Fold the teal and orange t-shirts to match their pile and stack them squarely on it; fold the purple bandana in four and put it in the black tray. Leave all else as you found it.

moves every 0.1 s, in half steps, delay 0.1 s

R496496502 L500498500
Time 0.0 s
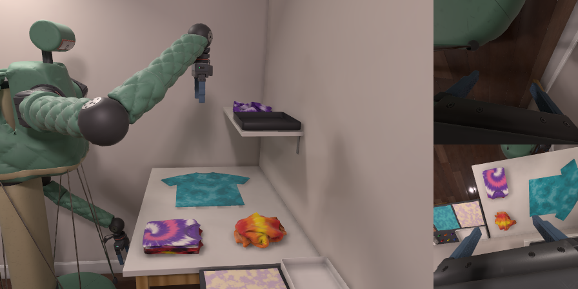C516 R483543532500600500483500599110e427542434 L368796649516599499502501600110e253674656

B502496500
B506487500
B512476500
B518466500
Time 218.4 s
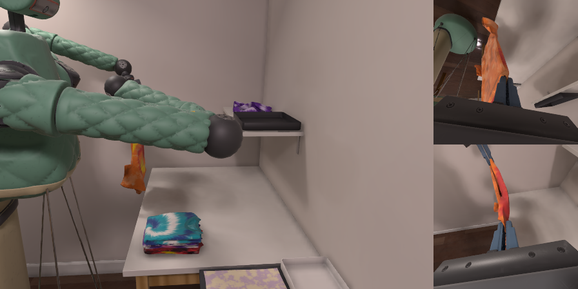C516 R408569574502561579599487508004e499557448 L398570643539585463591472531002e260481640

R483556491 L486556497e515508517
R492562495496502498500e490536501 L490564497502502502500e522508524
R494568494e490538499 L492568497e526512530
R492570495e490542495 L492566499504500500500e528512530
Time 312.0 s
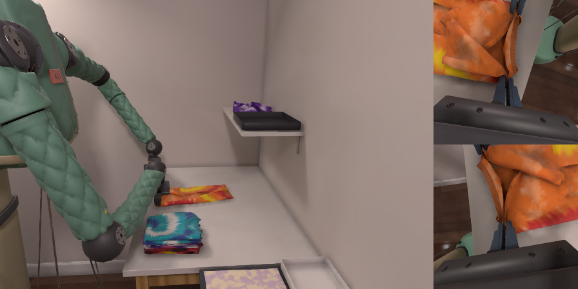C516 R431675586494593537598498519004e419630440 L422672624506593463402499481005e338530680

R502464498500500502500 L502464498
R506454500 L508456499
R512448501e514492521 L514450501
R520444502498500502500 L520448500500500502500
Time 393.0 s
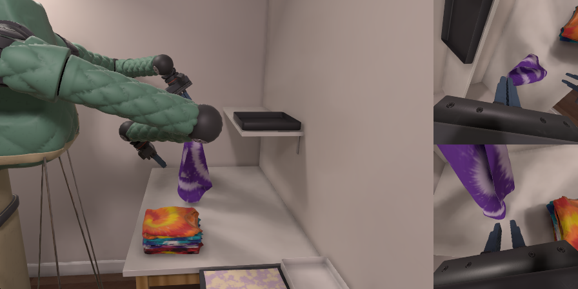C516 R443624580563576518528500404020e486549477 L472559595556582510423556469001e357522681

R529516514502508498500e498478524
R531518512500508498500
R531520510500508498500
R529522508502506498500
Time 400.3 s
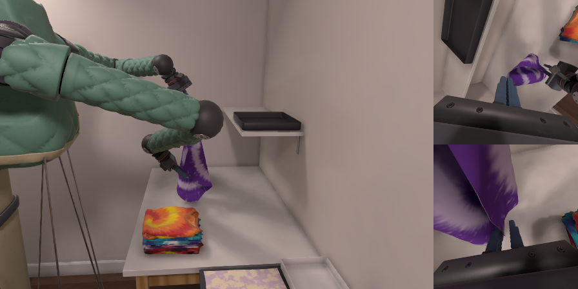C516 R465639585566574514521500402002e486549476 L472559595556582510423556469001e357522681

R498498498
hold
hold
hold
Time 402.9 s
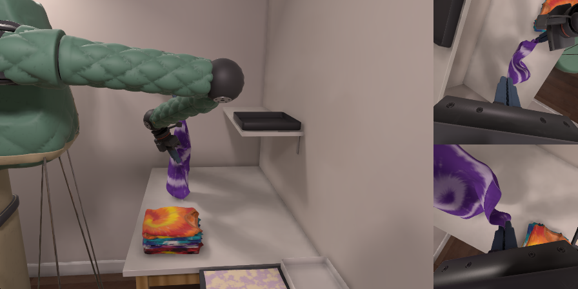C516 R458614568538590520574484435002e499515459 L456561612537592489410533471001e326501681

R486460481487474509500 L472504524493504509500
R485460483487472511500 L472508524493504511500
R487458483487472511500 L474508522493506511500
R487458485485472509500 L474510522493506511500
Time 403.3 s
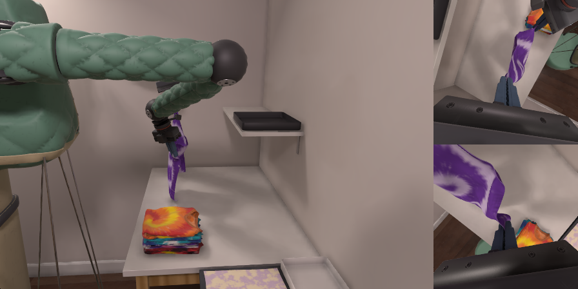C516 R455605565527595517587484453002e500505455 L450563618530594482407525473001e319495679

R485460487485474509500 L472512524493506509500
R483458489487474509500 L470512524493506509500
R483458489487474509500e498464502 L472512524493504509500
R483458489487472509500e496464506 L472514524493504511500
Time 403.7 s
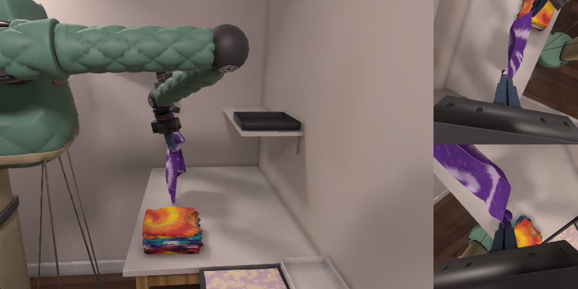C516 R452597563518598511595486473002e500496455 L444566623523594476405517476001e314491678

R483458491487472509500 L472514524493506511500
R483460493485472511500 L474516524493506509500
R485460493485474511500 L472518522493506509500
R483458493487474509500 L472518524493506511500
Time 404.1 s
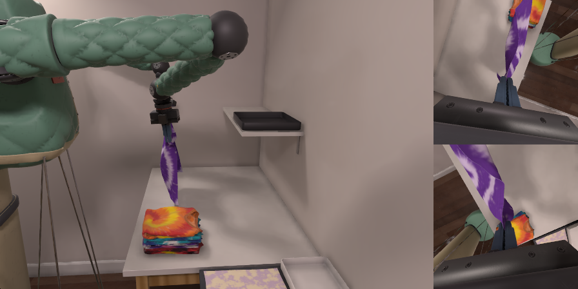C516 R449589562509600503599492494002e500489455 L438571629516594469403509479001e311488677

R484460495487474509500 L472516524495504510500
R486464495487476507500 L475514520495504508500
R488470497490480507500 L479512516494504506500
R490476497492484505500 L485508511496504504500e506514504
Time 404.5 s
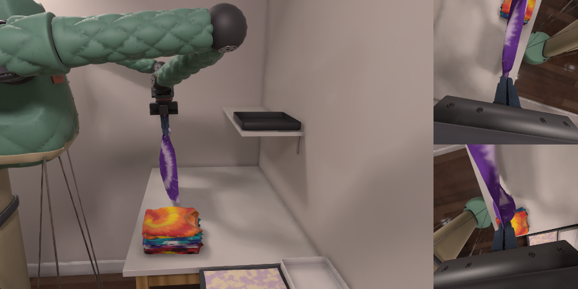C516 R446581561503600496599498512002e499485457 L434575634509593464402502482001e309487676

R492482497494490504500 L488504507498502504500
hold
R498494496500498500500 L496498498
hold
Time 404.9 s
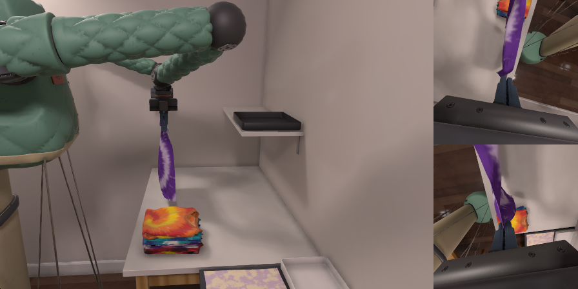C516 R445579561501600493599500517002e499485457 L432576636507593463401500483001e309487676

hold
hold
hold
hold
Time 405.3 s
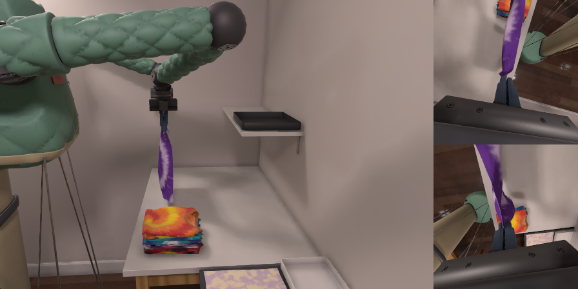C516 R445579561502600493598500517002e498485457 L432576636507593463401500483001e309487676

hold
hold
hold
hold
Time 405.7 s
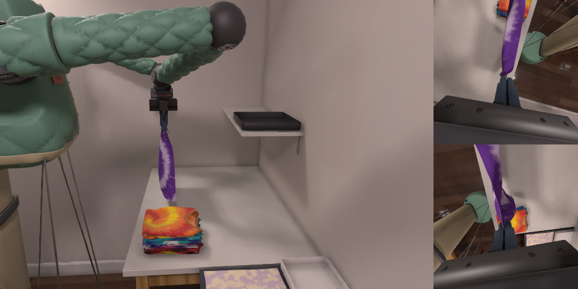C516 R445579561502600493598500517002e498485457 L432576636507593463402500483001e309487676

hold
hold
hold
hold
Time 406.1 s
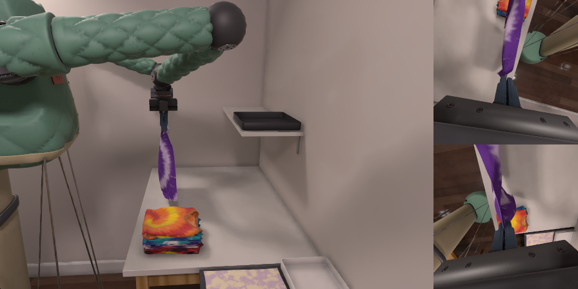C516 R445579561502600493598500517002e498485457 L432576636507593463402500483001e309487676

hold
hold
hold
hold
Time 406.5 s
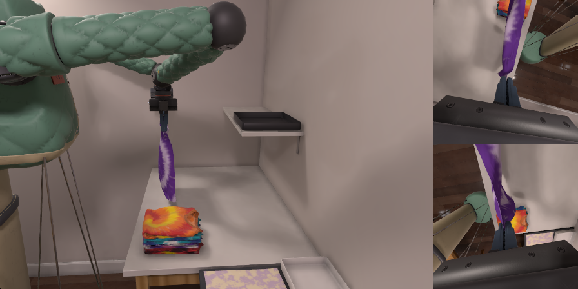C516 R445579561502600493598500517002e498485457 L432576636507593463402500483001e309487676

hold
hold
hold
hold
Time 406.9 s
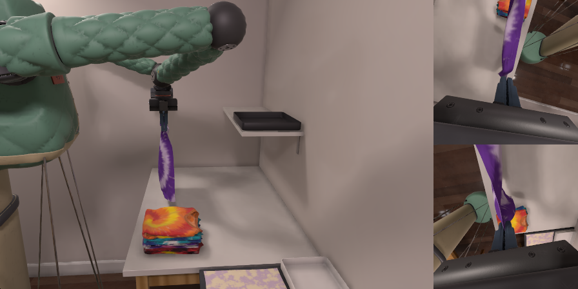C516 R445579561502600493598500517002e498485457 L432576636507593463402500483001e309487676

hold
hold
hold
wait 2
Re506542500
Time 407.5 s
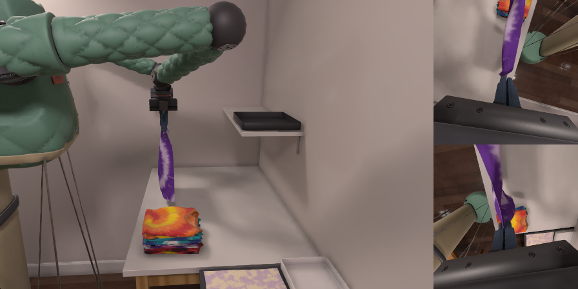C516 R445579561502600493598500517002e498485457 L432576636507593463402500483001e309487676

Re511576491
Re509586491
Re506588494 Le510514505
Re504592494
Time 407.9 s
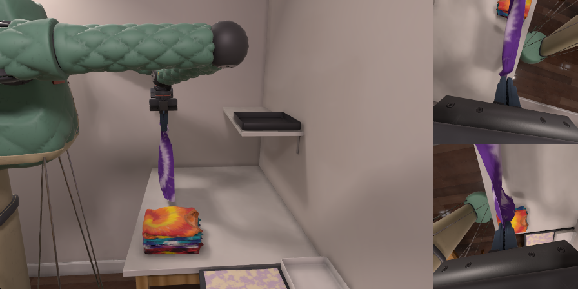C516 R445579561501600493598500517002e501501454 L432576635506593463402500483001e309488676

R498498498e500588496
Re496590498
Re492584503
Re490586501
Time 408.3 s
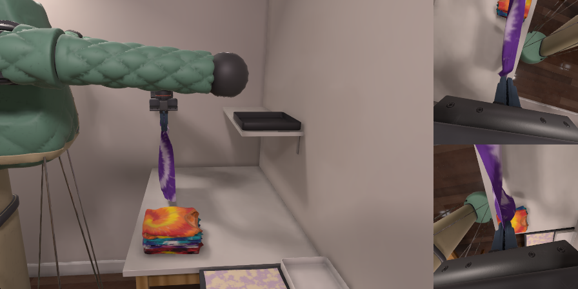C516 R445579561501600493598500517002e500519452 L432576636507593463402500483001e308488676

Re486584505
Re484580505
Re481582508
Re479580508
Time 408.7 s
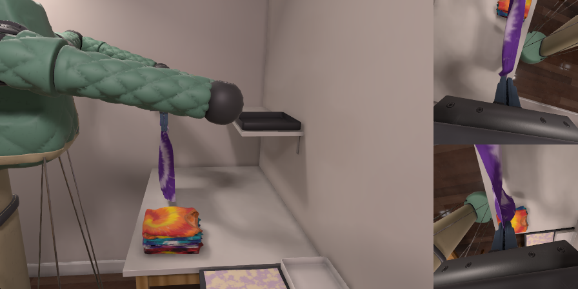C516 R445579561501600493598500517002e497537451 L432576636507593463402500483001e309488676

Re475580510
Re471582512
Re471574512
Re467574515
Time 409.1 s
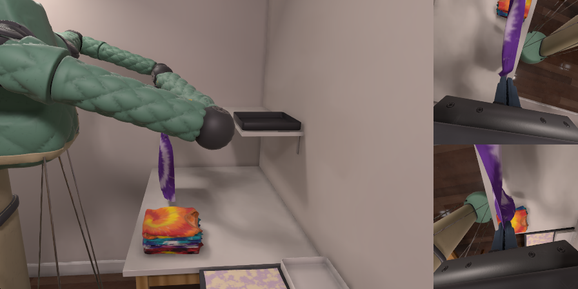C516 R445579561501600493598500517002e492554452 L432576636507593463402500483001e309488676

Re465572517
Re469558516
hold
hold
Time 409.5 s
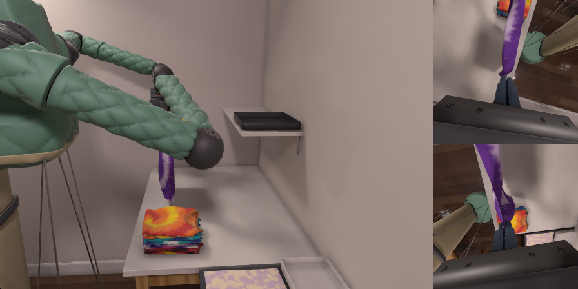C516 R445579561501600493598500517002e486566453 L432576636507593463402500483001e309488676

hold
hold
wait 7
R492496495498500500500e503490510 L492496497
R483496493496500498500e509474515 L484496495
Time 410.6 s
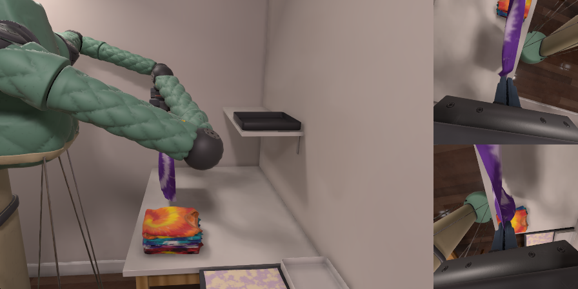C516 R445579561501600493598500517002e487565453 L432576636507593463402500483001e308488676

R475496492492500499500e517456519 L471496494
R469498490488500499500e520444525 L463496493
R463496489486500499500e519438533 L457496493
R459496487484500497500e515438539 L453498494
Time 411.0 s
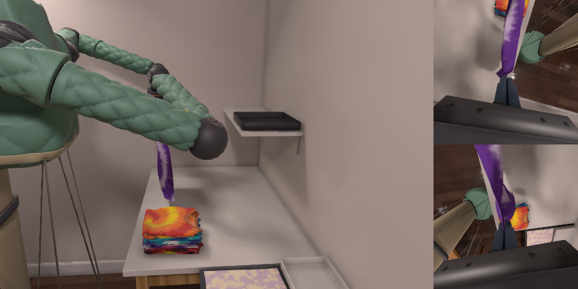C516 R440579560503599486598499517002e491554458 L426576635507593463402500483001e303483673

R457496485484500497500e513432543 L451498492
R455496487484500497500e510434545 L451496492
R459496487482500497500e506434548 L453496492
R459496487482500497500e502432552 L453496492
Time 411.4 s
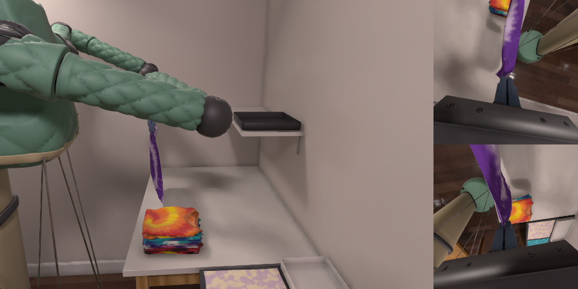C516 R431579557505596474598499517002e493539466 L416576634507593463402500483001e295476669

R459498487484500499500e500432550 L455498491
R459498485484500499500e496434550 L457498491e483478485
R461496485484500497500e494432551 L459500489
R459498487488500499500e490438549 L459504489
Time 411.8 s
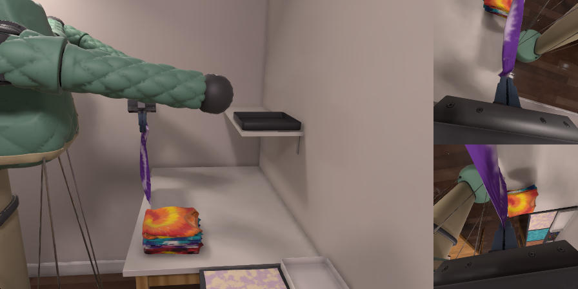C516 R422579555507592461598500517002e493524476 L407576632507593463402500483001e288470664

R457506489494500500500e489444543 L457512491
R457516491498500500500e489450539 L457520491
R457524491e487458539 L459530489
R457532489e485486535 L461534491
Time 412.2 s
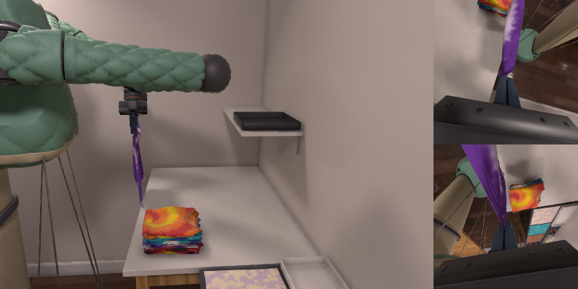C516 R414582553508590457598500517002e491512484 L398580631507593463402500483001e284466661

R461538491 L467536493
R465540493 L471538492
R473542492 L479540494
R479538494 L486536495
